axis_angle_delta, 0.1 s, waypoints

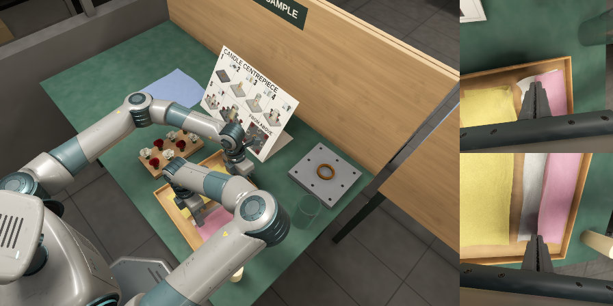R 436 -55 55, -2 -33 -95, -6 -94 33, 2. L 641 -66 54, -2 -33 -94, -6 -94 33, 2. Base. Camera 265 -396 1078, 36 40 -84, 75 -66 1

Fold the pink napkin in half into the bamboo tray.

right position: 0.1 1.5 -1.1; rotation: -1.00 -0.04 0.00 2.1; gripper: 0.0
left position: 0.1 1.5 -1.1; rotation: -0.98 0.18 -0.03 1.0; gripper: 0.0
base: 0.0 0.0 0.0
